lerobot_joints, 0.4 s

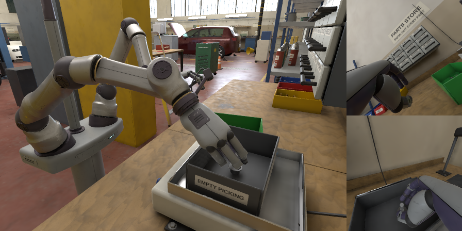R joints -10 53 54 -57 38 99, 812 -223 125, 45 36 -82, 62 -78 0, 25, tips 16 31 136, 24 72 138, 6 73 138, -11 31 88. L joints -13 18 133 24 -62 -30, 564 246 132, 76 8 -64, -64 -9 -77, 29, tips 17 -29 136, 25 -75 138, 6 -74 138, -11 -30 88. Camera 853 -633 391, -40 83 -39, 90 43 -2
{"right_j1.pos": -9.6, "right_j2.pos": 52.5, "right_j3.pos": 54.1, "right_j4.pos": -56.8, "right_j5.pos": 37.9, "right_j6.pos": 99.3, "right_grip.pos": 24, "right_thumb_x.pos": 16.2, "right_thumb_y.pos": 30.9, "right_thumb_z.pos": 136.3, "right_index_x.pos": 24.4, "right_index_y.pos": 72.4, "right_index_z.pos": 137.6, "right_middle_x.pos": 5.5, "right_middle_y.pos": 72.6, "right_middle_z.pos": 137.7, "right_ring_x.pos": -10.9, "right_ring_y.pos": 30.7, "right_ring_z.pos": 87.9, "left_j1.pos": -13.5, "left_j2.pos": 17.9, "left_j3.pos": 133.2, "left_j4.pos": 23.5, "left_j5.pos": -62.5, "left_j6.pos": -29.9, "left_grip.pos": 28, "left_thumb_x.pos": 16.5, "left_thumb_y.pos": -28.7, "left_thumb_z.pos": 136.4, "left_index_x.pos": 24.6, "left_index_y.pos": -74.5, "left_index_z.pos": 137.6, "left_middle_x.pos": 5.5, "left_middle_y.pos": -74.5, "left_middle_z.pos": 137.9, "left_ring_x.pos": -10.9, "left_ring_y.pos": -30.4, "left_ring_z.pos": 88.1}

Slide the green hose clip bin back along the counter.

{"right_j1.pos": -11.5, "right_j2.pos": 40.3, "right_j3.pos": 69.6, "right_j4.pos": -60.9, "right_j5.pos": 37.8, "right_j6.pos": 105.2, "right_grip.pos": 28, "right_thumb_x.pos": 16.1, "right_thumb_y.pos": 28.6, "right_thumb_z.pos": 136.3, "right_index_x.pos": 24.4, "right_index_y.pos": 74.7, "right_index_z.pos": 137.6, "right_middle_x.pos": 5.5, "right_middle_y.pos": 74.6, "right_middle_z.pos": 137.7, "right_ring_x.pos": -10.9, "right_ring_y.pos": 31.0, "right_ring_z.pos": 87.9, "left_j1.pos": -16.6, "left_j2.pos": 20.8, "left_j3.pos": 131.1, "left_j4.pos": 26.3, "left_j5.pos": -63.6, "left_j6.pos": -30.9, "left_grip.pos": 28, "left_thumb_x.pos": 16.8, "left_thumb_y.pos": -27.9, "left_thumb_z.pos": 136.9, "left_index_x.pos": 24.3, "left_index_y.pos": -74.2, "left_index_z.pos": 138.3, "left_middle_x.pos": 5.5, "left_middle_y.pos": -74.6, "left_middle_z.pos": 137.9, "left_ring_x.pos": -10.9, "left_ring_y.pos": -30.4, "left_ring_z.pos": 88.2}
